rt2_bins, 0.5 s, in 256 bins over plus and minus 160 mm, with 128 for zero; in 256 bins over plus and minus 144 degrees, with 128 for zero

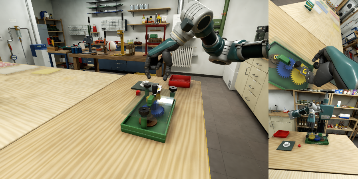R 496 -163 142, 1 0 -100, 100 2 1, 27, tips 15 17 124, 15 76 126, 6 43 74, -10 40 66, -21 39 60. Base. Camera 383 331 290, 35 -86 -37, -93 -38 -1

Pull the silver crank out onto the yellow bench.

0 125 131 128 128 128 127 183 128 127 128 128 129 128 128 128 128 128 128 128 128 127 128 128 128 128
